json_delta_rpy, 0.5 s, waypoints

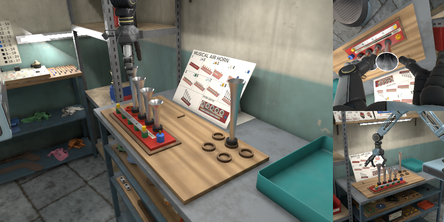R 630 359 260, 0 -1 -100, 51 86 -1, 58, tips 0 -42 176, 30 124 157, 0 39 178, -30 124 157. Base. Camera 210 -593 523, 48 77 -42, 84 -54 -4

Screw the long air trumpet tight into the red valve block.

{"arm": {"position": {"x": -1.5, "y": -1.1, "z": 0.7}, "rotation": {"roll": 0.5, "pitch": 0.4, "yaw": 57.1}, "thumb": {"thumb_x": 0.0, "thumb_y": -0.5, "thumb_z": -0.5}, "index": {"index_x": 0.0, "index_y": 0.1, "index_z": -0.1}, "middle": {"middle_x": 0.0, "middle_y": -0.1, "middle_z": 0.1}, "ring": {"ring_x": 0.0, "ring_y": 0.1, "ring_z": -0.1}}}
